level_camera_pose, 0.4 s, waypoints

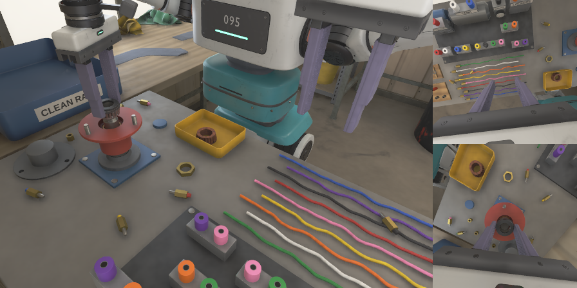R -227 318 534, 0 100 0, -28 0 -96, 51. L 157 208 338, 0 100 0, -77 0 63, 56. Base. Camera 1326, 1 62 79, 100 -2 0
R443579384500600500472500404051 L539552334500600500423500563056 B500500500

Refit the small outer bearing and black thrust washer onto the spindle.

R443584383500600500472500404041 L539552335
